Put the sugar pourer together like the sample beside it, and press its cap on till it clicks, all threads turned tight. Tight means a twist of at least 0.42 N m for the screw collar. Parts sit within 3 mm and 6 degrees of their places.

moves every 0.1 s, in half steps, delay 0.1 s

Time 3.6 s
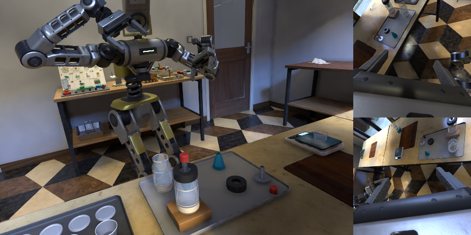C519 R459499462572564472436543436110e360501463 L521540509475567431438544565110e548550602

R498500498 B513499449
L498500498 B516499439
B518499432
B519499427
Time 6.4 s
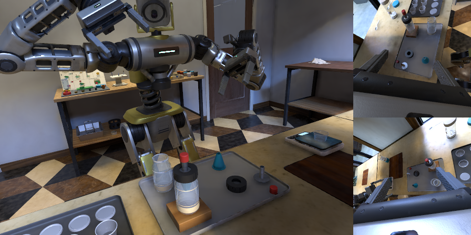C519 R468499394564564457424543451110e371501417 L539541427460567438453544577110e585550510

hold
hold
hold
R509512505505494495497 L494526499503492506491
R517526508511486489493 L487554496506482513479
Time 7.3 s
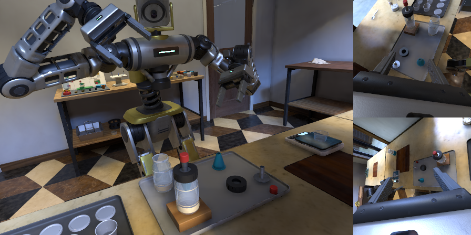C519 R472506396575560473436556447099e378522410 L535555425463566435436532570076e579559516

R526544515520478481500 L477592493511470521500
R526544517520476481496 L477592495511470521491e443548531
R526544517520476481500 L481588496511472521500e441542532
R526542515520476481496 L485582496511472521500
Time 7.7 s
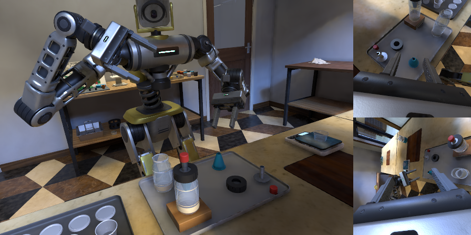C519 R478515400586551496455572447091e386544411 L530575424467566432418515555054e568569523

R524542515520476481500 L492566497508476517500
R524542515520478481495 L498550500507484511500
R524542515520478481500 L502528500505492505500
R522542515520476481496
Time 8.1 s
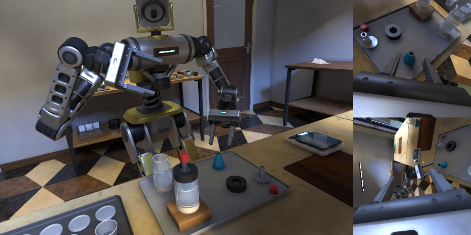C519 R483525403591537519475585453082e393558419 L528590423470566431409501541054e559575528

R522542513520476481500
R522540513520476481496
R522542513520476481500
R520542514520478483496
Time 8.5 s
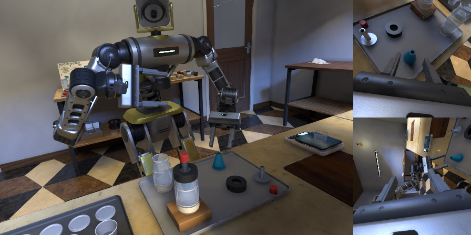C519 R488534407590519540496593464074e400568426 L528591423470567432408500540054e559575529

R520540514520478483500
R520540514520476481496
R520538512520478481500
R517536510518480484500
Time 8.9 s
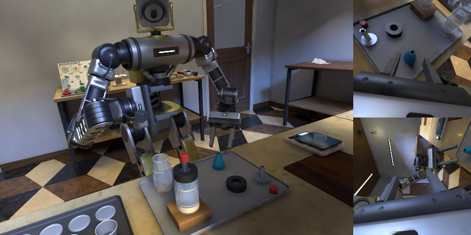C519 R492543410582500557514597480066e408574430 L528591423470567432408500540054e559575529

R513530508514482486500
R511522507511486491500
R506512503505494495500
R500504502502498498497
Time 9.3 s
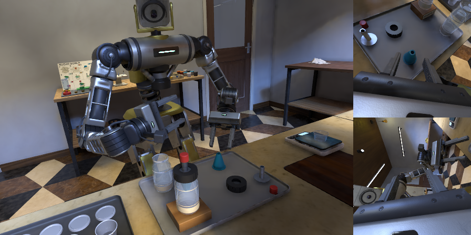C519 R495549411573484566526596494066e415576432 L528591423470567432408500540054e559575528

R498500500500500500497
hold
hold
hold
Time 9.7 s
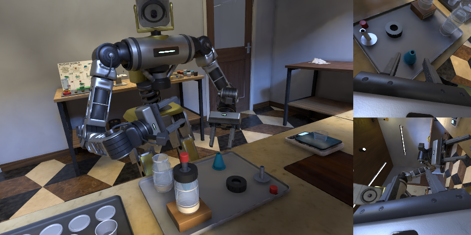C519 R495550412572483567527596495063e415577432 L528591423470567432408500540054e559575528

L494522487498498500496
L489544475498498500494
L489548473
L491540479
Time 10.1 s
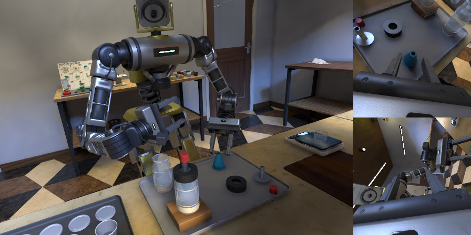C519 R495550412573483567527596495063e415577432 L526597420471566431408500539048e556576527

L494532485
L495526489
L497516494
hold
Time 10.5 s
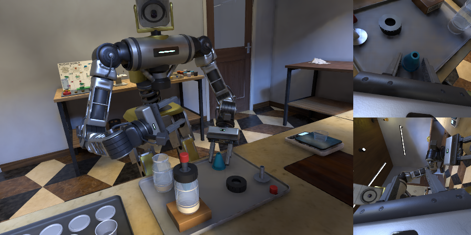C519 R495550412573483567527596495063e415577432 L525604417471566431408500539048e554578525

hold
L500500500500500500488
hold
hold
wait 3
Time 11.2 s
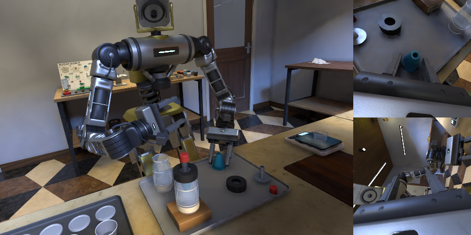C519 R495550412573483567527596495063e415577432 L525604417471566431408500539038e554578525

hold
L500500500500500500497
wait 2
L498484500493502507500
L498468498483506512500
L496456497476508517500
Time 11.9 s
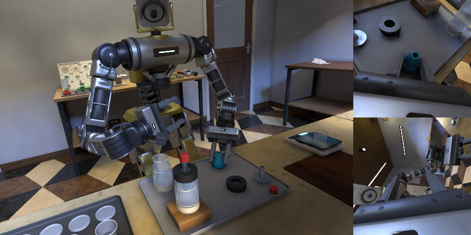C519 R495550412572483567527596495063e415577432 L525602416468562429408499540038e554577526

L492450499470510520500
L490446501469510522500
L488446503469510522500
L485446506470510522500
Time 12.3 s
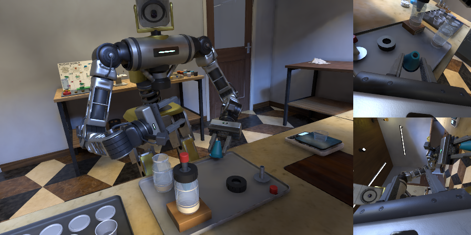C519 R495550412572483567527596495063e415577432 L523591416455540420412495547038e559575531

L485446508470510522500
L485446510470510522500
L485446510470510522500e474514515
L483444510469510522500e445530513
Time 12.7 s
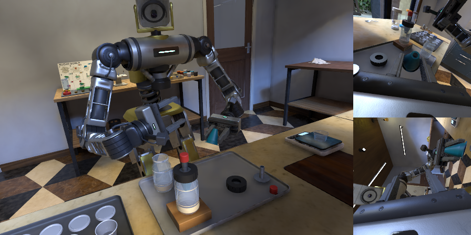C519 R495550412573483567527596495063e415577432 L520579418445514418417493555038e563571534

L483442510469510522500
L485442512469510522500
R502500502 L488444514469510522500
R509498507 L488444514469508522500
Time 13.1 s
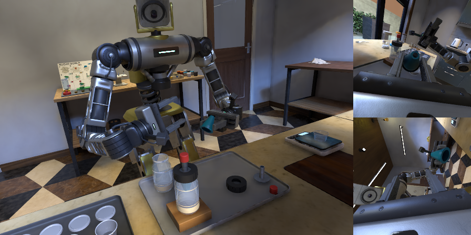C519 R495550412573483567527596495063e415577432 L517567421439486422422494562038e551578536

R518496516 L488444514469508522500
R523494521e515508510 L488446514469510522500
R525496521 L488446514468510520500
R525496521 L488448514470510520500
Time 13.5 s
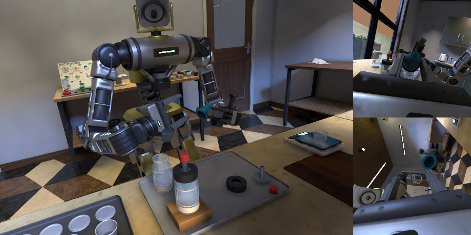C519 R499549415572483567527596495063e417578433 L514555424438458433427498569038e540582532

R523494521 L490450513472508520500
R518496518 L491460511478508517500
R514496512 L493470509483506512500
R509498507 L497484504491504507500
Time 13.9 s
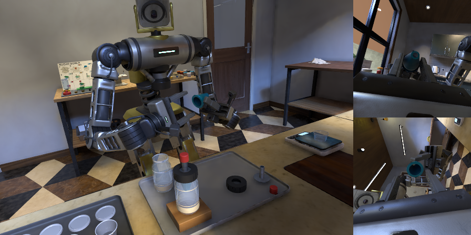C519 R504548419572483567527596495063e419579435 L512546426441439446432502573038e532584527

L500494502
hold
hold
R514496514500500500495
R528494527500500500494
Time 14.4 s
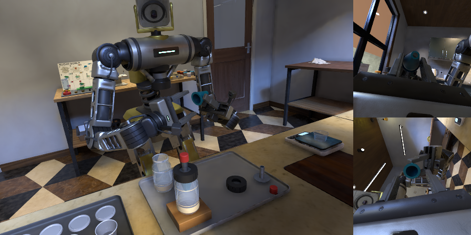C519 R505547420572483567527596495063e420579435 L512544427442437449432502574038e531584526

R528492527
R520496518
R511498509
hold
